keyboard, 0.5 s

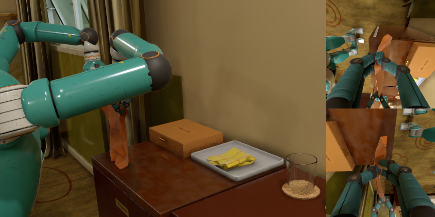R -164 313 1207, -13 97 22, -85 0 -53, 0, tips 0 -6 145, 12 5 147, -12 1 145. L -264 314 1371, 9 99 -15, 85 1 53, 0, tips 0 -2 143, 12 0 144, -12 -3 147. Base. Camera 520, -2 26 97, 100 7 0

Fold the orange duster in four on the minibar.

R> d30 f32 w18 i1 l2 L> d29 f32 w18 i1 l2
